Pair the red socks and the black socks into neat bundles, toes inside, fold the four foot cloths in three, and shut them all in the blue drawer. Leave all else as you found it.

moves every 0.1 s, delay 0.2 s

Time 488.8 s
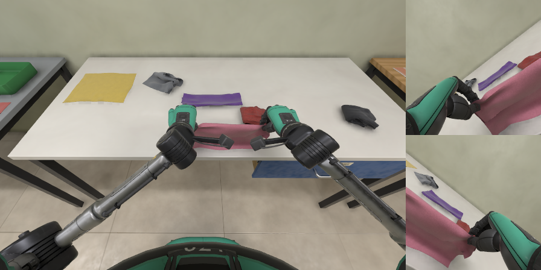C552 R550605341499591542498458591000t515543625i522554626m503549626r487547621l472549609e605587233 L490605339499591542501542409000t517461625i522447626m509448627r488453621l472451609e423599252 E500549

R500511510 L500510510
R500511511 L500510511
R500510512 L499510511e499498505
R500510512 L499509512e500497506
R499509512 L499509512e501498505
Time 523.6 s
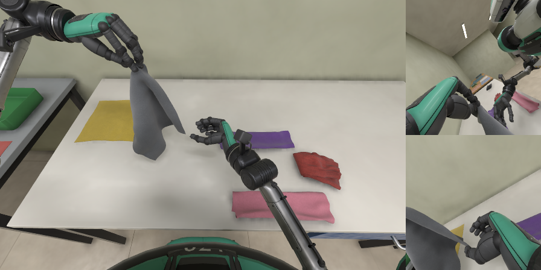C552 R495600332413531539541500591032t515523624i521570625m504570625r487571622l472573609e562604215 L462551336564576490425564512000t511458624i521455624m509447627r488453622l473451609e398565276 E500549

R485505504e484501502
R483505508e491502510
R483506510e495503515
R484506510e496503516
R485506508e498503515
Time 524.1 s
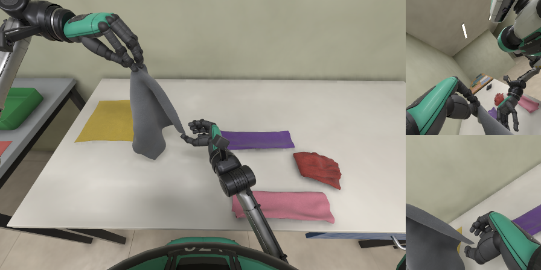C552 R488602334416531544546500589032t515523624i521570625m504570625r487571622l472573609e554604217 L462551336564576490425564512000t511458624i521455624m509447627r488453622l473451609e398565276 E500549

R488504507e500502513
R493502504e500501508
Re500500503
hold
hold
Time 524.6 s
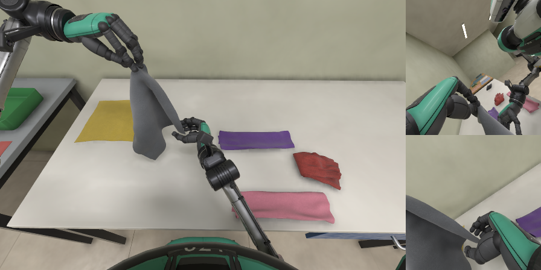C552 R482604337416531544546500589032t515523624i521570625m504570625r487571622l472573609e553605222 L462551336564576490425564512000t511458624i521455624m509447627r488453622l473451609e398565276 E500549

hold
Rt500505500i500495500m500496500r500494500l500495500
Re504501502
R501500500t500505500i500495500m500496500r500494500l500495500
Rt500504500i500495500m500496500r500494500l500495500
Rt500504500i500495500m500496500r500494500l500495500
Rt500504500i500495500m500496500r500494499l500495500
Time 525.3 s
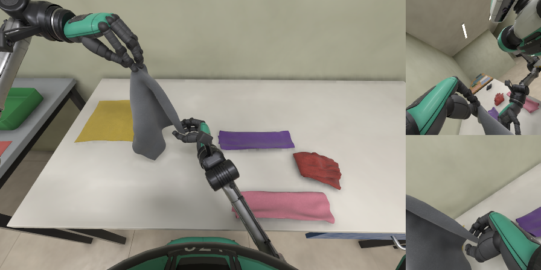C552 R482604337416531544546500589022t515528624i521565625m504566625r487564622l472567609e554605222 L462551336564576490425564512000t511458624i521455624m509447627r488453622l473451609e398565276 E500549

Rt500504500i500495500m500496500r500494499l500495500
Rt500504500i500494500m500496500r500494500l500495500
Rt500504500i500494500m500496500r500495500l500495500
Rt500504500i500494500m500496500r500496500l500495500
Rt500504500i500494499m500496500r500496500l500495500
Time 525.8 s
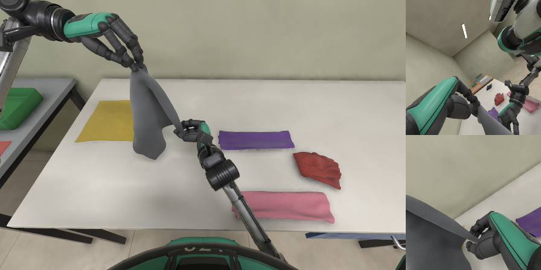C552 R482604337416531544546500589008t515535624i521556626m504559625r487554622l472559609e554605222 L462551336564576490425564512000t511458624i521455624m509447627r488453622l473451609e398565276 E500549

Rt500505500i500494499m500496500r500495500l500495500
Rt500505500i500495499m500496500l501495500e503500502
R500500500t500506500m500495500l501496500
Rt500505500m500495500e506500504
Rt500503498i500497499m500494499e508500505
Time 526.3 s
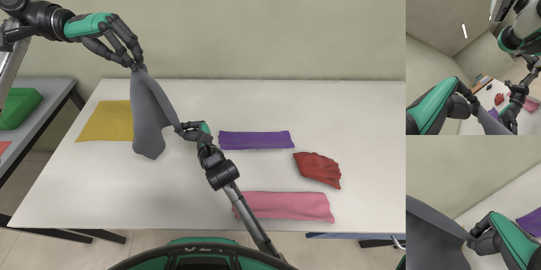C552 R482604337416531544546500589000t515538625i521551626m504554626r487548622l472551609e555605223 L462551336564576490425564512000t511458624i521455624m509447627r488453622l473451609e398565276 E500549

Rt501512496i499494498m501496498
Rt502527489i498486494m501493496e506501504
Rt505541480i497480490m501491494
Rt506544476i497477488m501489493
hold
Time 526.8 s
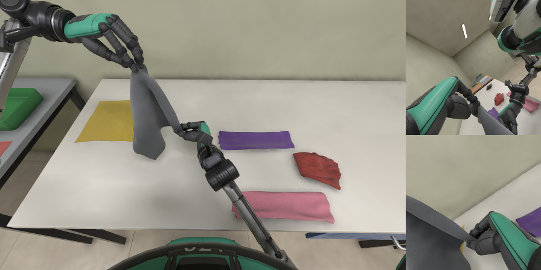C552 R482604338416531544546500589000t515538626i521550626m504551626r487547622l473549609e558605225 L462551336564576490425564512000t511458624i521455624m509447627r488453622l473451609e398565276 E500549

hold
hold
Rm499488494
hold
hold
